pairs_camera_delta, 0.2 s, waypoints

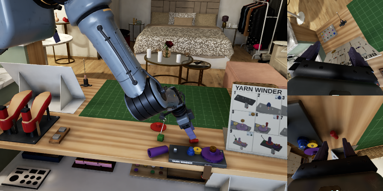R 220 169 1053, 48 76 43, 5 -52 85, 47. L -502 -339 1274, -2 50 86, 61 69 -39, 94. Base. Camera 661, 2 -90 -43

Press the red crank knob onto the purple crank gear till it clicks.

R: position x=+0 y=+3 z=+1 rotation rx=-2.4 ry=-5.4 rz=-7.1 | base forward=+0 left=+0 turn_left=+0.0
